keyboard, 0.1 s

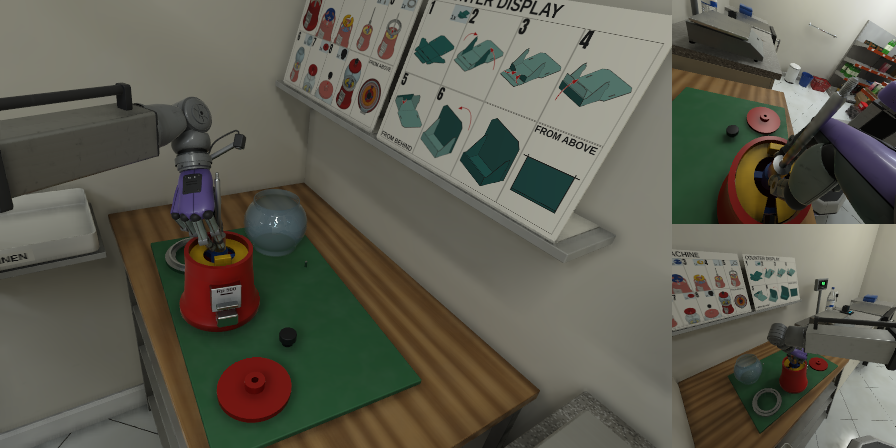R -171 471 690, 26 96 7, 5 6 -100, 17, tips 15 29 122, 24 62 123, 6 61 122, -8 28 65, -17 31 56. Base. Camera 646, 6 51 86, 99 -12 0

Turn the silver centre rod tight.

> d1 e1 x14
